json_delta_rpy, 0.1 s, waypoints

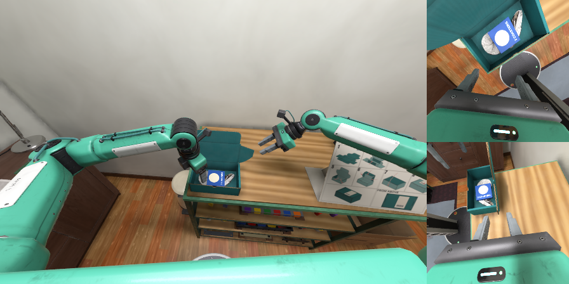R 545 -238 207, 9 66 -74, 99 -14 0, 40. L 453 47 183, 3 -7 -100, -79 -61 2, 85. Base. Camera 136 -5 662, 71 -3 -71, -5 -100 0

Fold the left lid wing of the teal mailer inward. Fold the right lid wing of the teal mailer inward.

{"right": {"position": {"x": 0.3, "y": -0.5, "z": -0.3}, "rotation": {"roll": -0.1, "pitch": 0.2, "yaw": -0.2}}, "left": {"position": {"x": 73.4, "y": 59.1, "z": 49.6}, "rotation": {"roll": -1.7, "pitch": -2.5, "yaw": -38.0}, "grip": 0.72}, "base": {"forward": 0.0, "left": -0.1, "turn_left": 0.0}}
